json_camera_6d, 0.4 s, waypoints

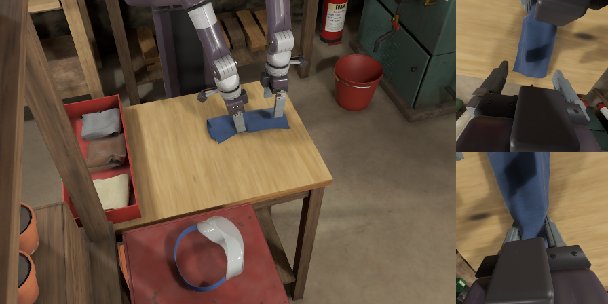R 33 -96 1520, 20 67 72, 24 68 -70, 49. L 143 -154 1496, -3 73 69, -23 -67 70, 94. Base. Camera 1874, -3 -68 -74
{"right": {"position": [0.033, -0.096, 1.520], "rotation": [0.950, -0.312, 0.021, 0.238, 0.678, -0.696], "gripper": 0.049}, "left": {"position": [0.143, -0.154, 1.496], "rotation": [-0.972, 0.143, -0.188, -0.234, -0.673, 0.702], "gripper": 0.094}, "base": [0.000, 0.000, 0.000]}

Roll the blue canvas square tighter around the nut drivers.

{"right": {"position": [0.034, -0.096, 1.520], "rotation": [0.950, -0.312, 0.021, 0.238, 0.678, -0.695], "gripper": 0.048}, "left": {"position": [0.143, -0.154, 1.496], "rotation": [-0.972, 0.142, -0.188, -0.234, -0.673, 0.702], "gripper": 0.094}, "base": [0.000, 0.016, 0.001]}
